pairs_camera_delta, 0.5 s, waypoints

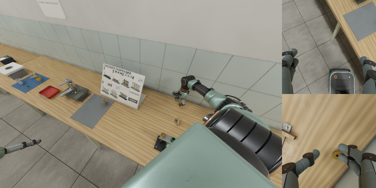R 319 71 885, -1 68 73, -15 -73 67, 39, tips 0 -28 145, 12 27 146, -12 28 147. L -505 238 421, -20 34 92, 82 -45 34, 126, tips 0 75 145, 12 -74 147, -12 -74 147. Base. Head -35 47. Camera 1595, 0 -68 -73

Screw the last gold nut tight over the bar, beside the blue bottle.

R: position x=+37 y=-11 z=+24 rotation rx=+0.1 ry=-10.8 rz=-12.6 thumb thumb_x=+0 thumb_y=-1 thumb_z=+0 index index_x=+0 index_y=+1 index_z=+0 middle middle_x=+0 middle_y=+0 middle_z=+0 | L: position x=+0 y=+0 z=+0 | base forward=-1 left=+0 turn_left=+0.0 | head pan=+0.2 tilt=-0.1
